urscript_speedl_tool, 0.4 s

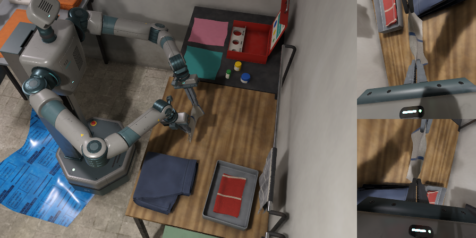R 14 1421 853, 43 89 11, 89 -41 -20, 4. L 55 1422 1022, 34 89 -30, -89 41 20, 4. Base. Camera 2436, -2 84 54, 100 2 0

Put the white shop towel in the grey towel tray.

speedl(in_tool([0.006, -0.001, -0.002, 0.00, -0.01, 0.00]), a=5) # right
rq_move(250) # right
speedl(in_tool([-0.005, 0.002, -0.004, 0.00, 0.00, 0.00]), a=5) # left
rq_move(243) # left
set_base([0.021, -0.027, 0.000])
